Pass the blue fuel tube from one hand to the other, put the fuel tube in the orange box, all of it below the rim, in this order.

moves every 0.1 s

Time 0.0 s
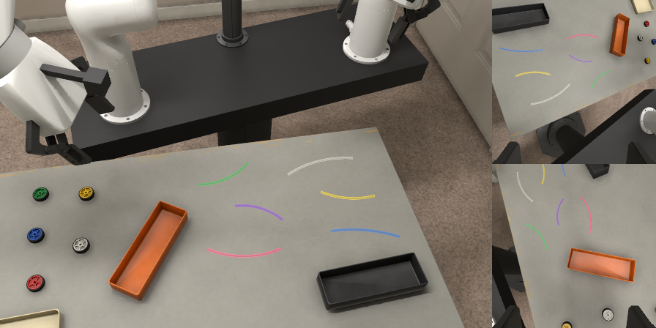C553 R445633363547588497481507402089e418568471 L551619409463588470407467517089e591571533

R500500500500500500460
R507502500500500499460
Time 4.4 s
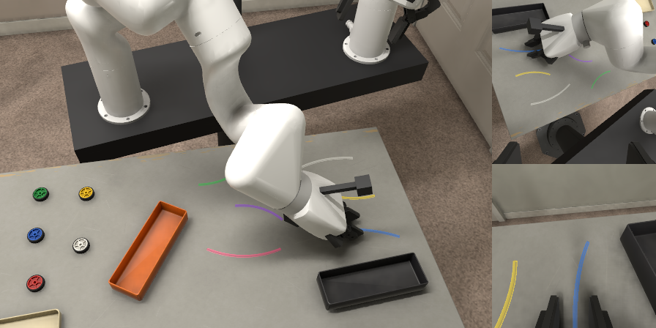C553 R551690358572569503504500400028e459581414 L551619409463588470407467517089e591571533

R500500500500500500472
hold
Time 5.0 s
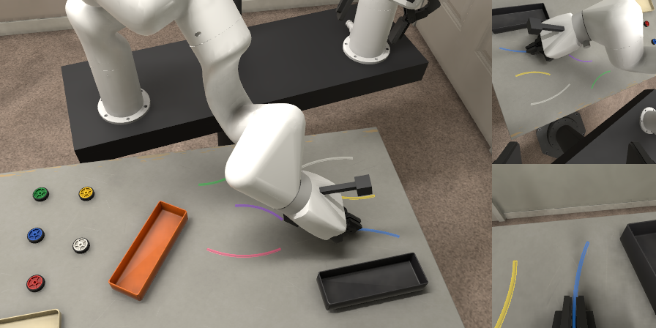C553 R551690358572569503504500400003e459581414 L551619409463588470407467517089e591571533

R499492500 L497506493497504500460
R498483500500498500500 L493513485493509500460
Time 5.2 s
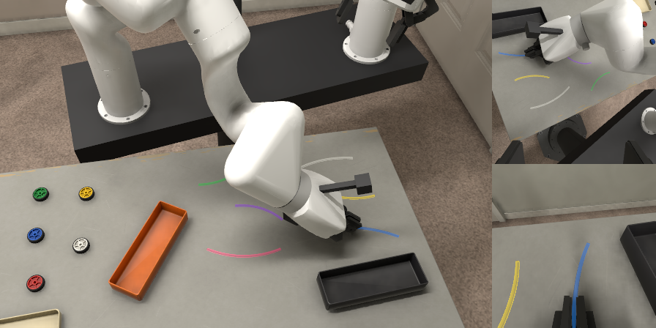C553 R551688358573569503504500400003e458580414 L550620407462587469408467522079e592570532

R495472498500495499500 L489522478491512500460
R489468499501494499500 L487524472490513501465
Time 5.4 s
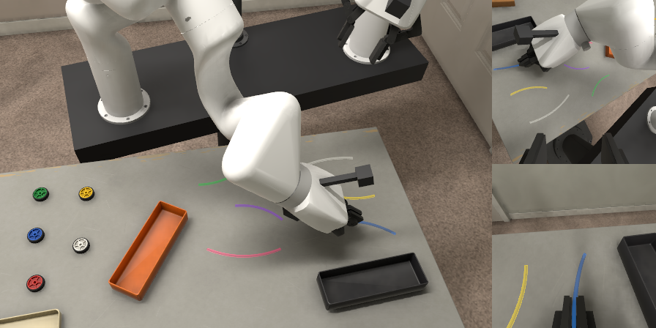C553 R550682358573568506508500400003e456578416 L547625402458585467411469533049e592569528

R483466498501493498500 L485528470490514501500
R478469498501491497500 L485527470488515501500
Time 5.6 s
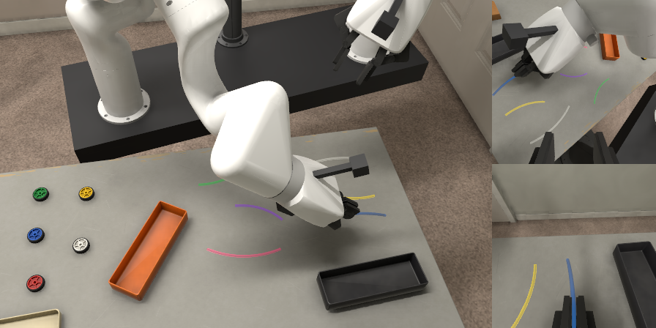C553 R546674358573567510514500401003e452575419 L544631395454582466415472545035e592567520

R472475498501490497500 L485527470488515501500
R468478497501491498500 L485528470488514501500
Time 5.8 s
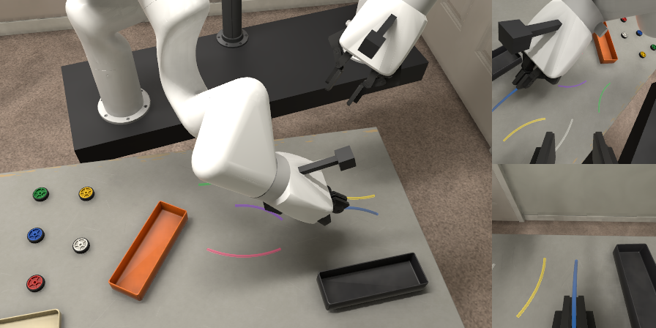C553 R540669357574566515520500402003e448572421 L541637389450579464421475556035e591565513

R466482498501491498500 L485528469488514501500
R464486497501490498500 L485528470488514501500
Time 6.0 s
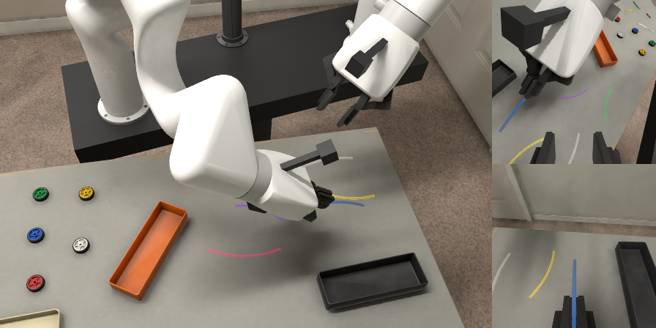C553 R532665357574565520526500403003e444571423 L538643382446576464428480566035e588564504

R462490495502490497500 L484527470488514501500
R461492497502491497500 L483527471488514501500
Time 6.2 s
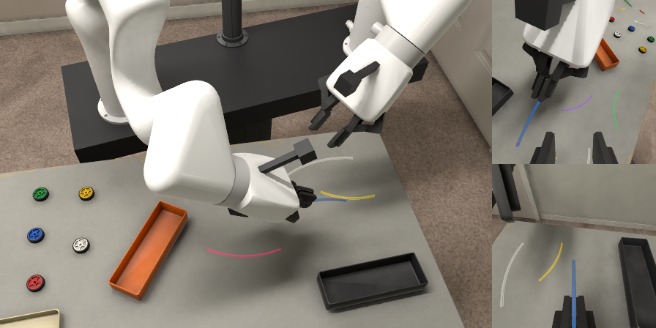C553 R524663356573563525533500405003e442570423 L534648376442573464435486575035e584564495

R461495497501491498500 L482527470488514501500
R462496497501491498500 L484527472489514501500
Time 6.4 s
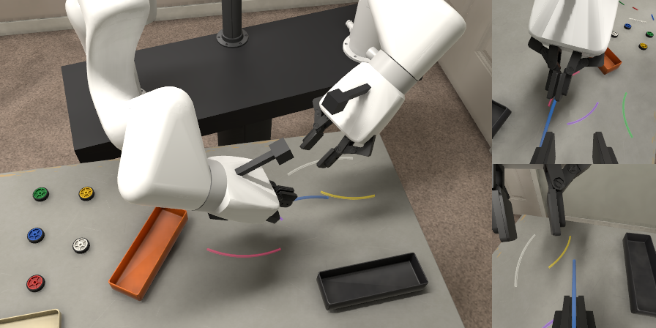C553 R516662355572562530538500408003e439570423 L531654370437569464444492582035e578566486

R468498497501491498500 L485523477490512501500
R476500497501493498500 L488516485491510501500
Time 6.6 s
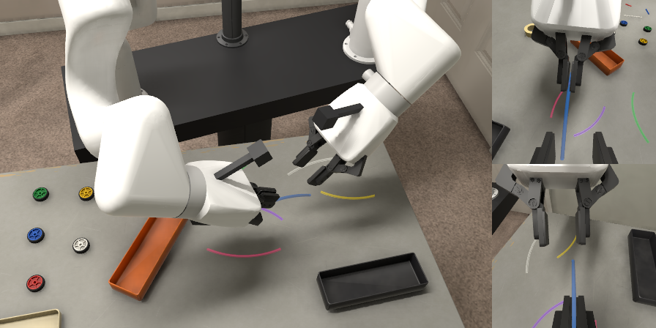C553 R510662355572561534544500410003e438570421 L528659366434567465451497587035e573569479

R488500499 L492508492494506500500
hold
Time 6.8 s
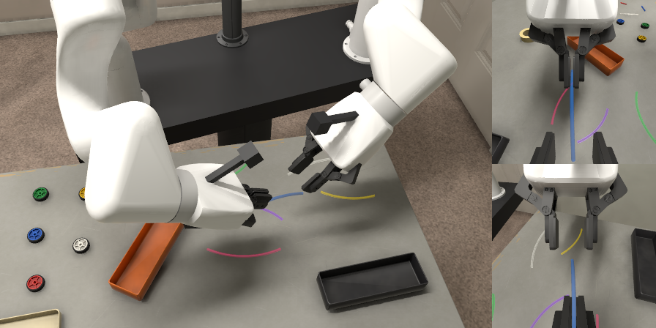C553 R507662354571560536545500411003e437570420 L527660364433566466454500589035e571570476

R500500501500499500500 L499499499
hold
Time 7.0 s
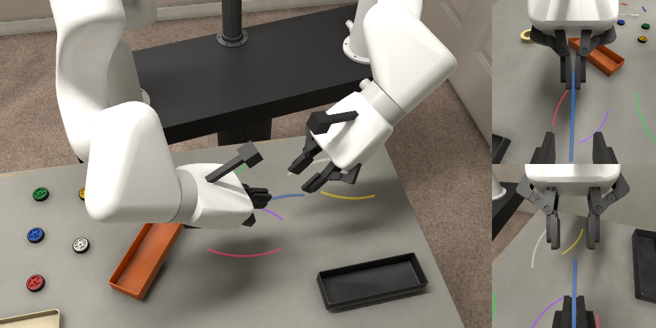C553 R507662354571560537546500411003e437570420 L527660364433566465454500589035e571570476

R500500500
hold
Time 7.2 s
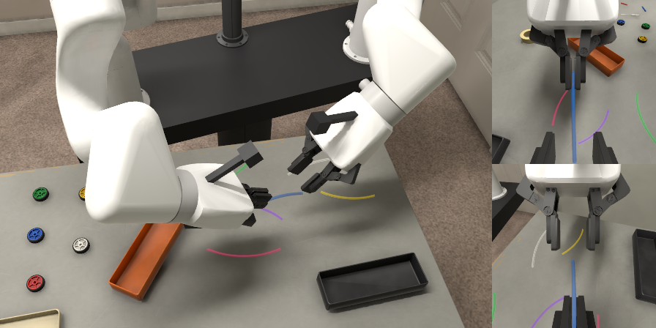C553 R507662354571560537546500411003e437570420 L526660364433566465454500589035e571570476

L499501499
L492508496
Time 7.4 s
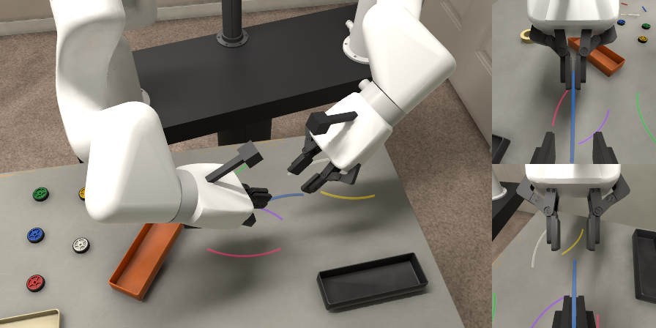C553 R507662354571560537546500411003e437570420 L526661364433566465454500589035e571570476

L484516492
L482517493
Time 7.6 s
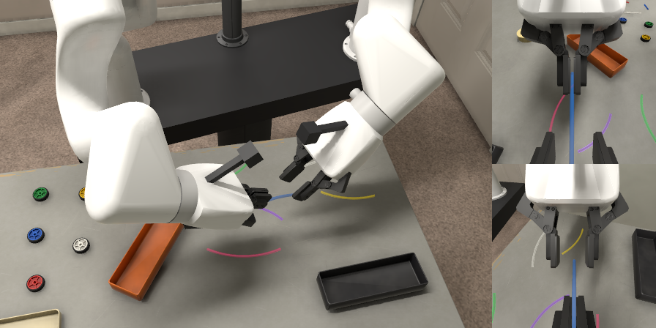C553 R507662354571560537546500411003e438570420 L522665362433566466454500589035e569572473

L488511493
L495505496
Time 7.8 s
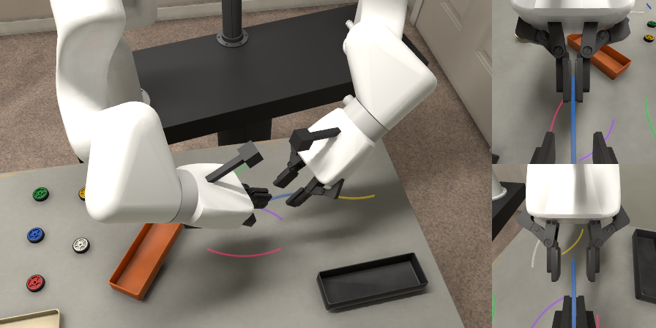C553 R508662354571560537546500411003e438570420 L520667361433566465454500589035e567573471

hold
hold
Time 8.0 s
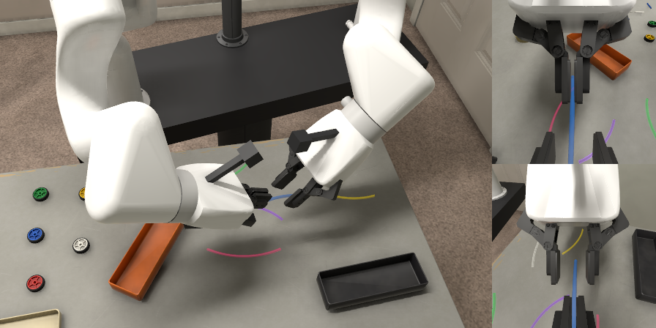C553 R507662354571560537546500411003e438570420 L520667361433566465454500589035e567574470

L500500500500500500465
hold
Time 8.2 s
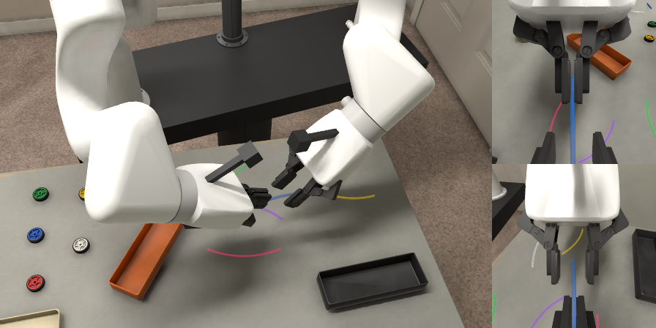C553 R507662354571560537546500411003e437570420 L520667361433566465454500589030e567574470

hold
hold
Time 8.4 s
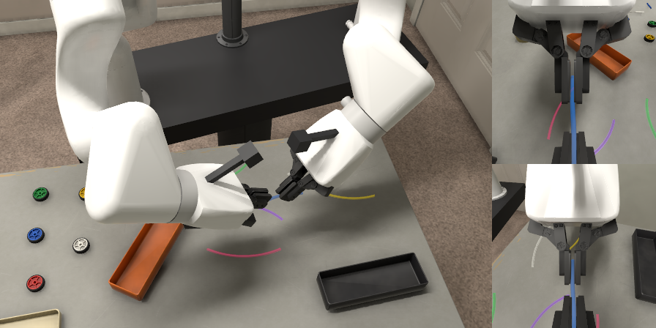C553 R507662354571560537546500411003e437570420 L520667361433566465454500589004e567574470

hold
hold
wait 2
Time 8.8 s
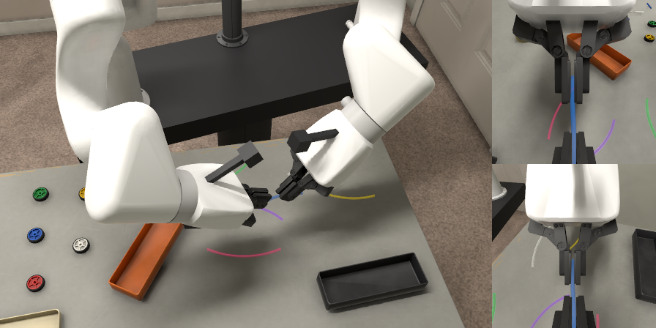C553 R507662354571560537546500411003e437570420 L520667361433566465454500589003e567574470

R500500500500500500514
hold
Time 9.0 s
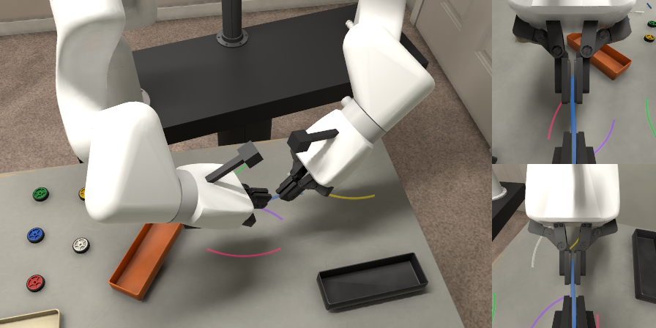C553 R507662354571560537546500411007e438570420 L520667361433566465454500589003e567574470

hold
hold
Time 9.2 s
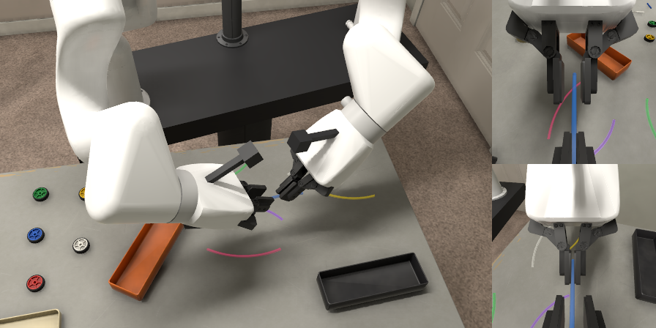C553 R507662354571560537546500411018e438570420 L520667361433566465454500589003e567574470

hold
hold
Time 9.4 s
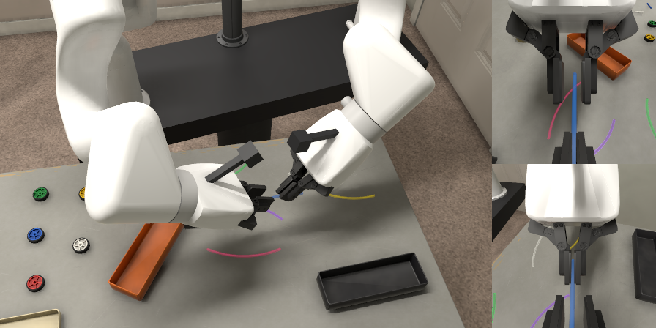C553 R507662354571560537546500411018e438570420 L520667361433566465454500589003e567574470

R492495497500501500540 L496500499500498500500
R478487491500503501540 L488500498501494500500
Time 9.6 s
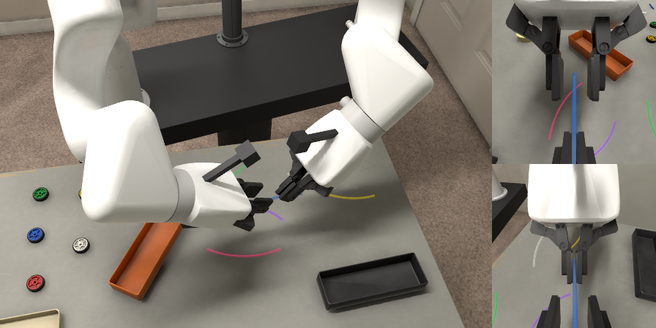C553 R505661354571560536545500411034e437570420 L519667360434566464452500588003e566574470

R463481485499506502540 L475501498502491499500
R455481485500507502540 L466501496502487498500
